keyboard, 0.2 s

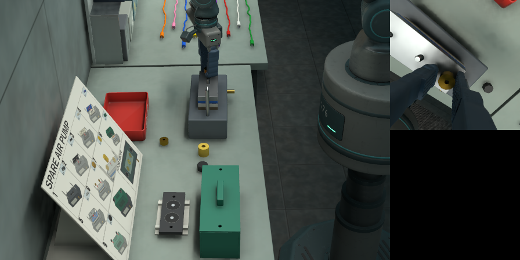R 10 1016 1648, 1 100 0, -35 0 94, 29. Camera 1146, -1 60 80, 100 2 0

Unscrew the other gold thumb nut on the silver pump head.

> r1 x29
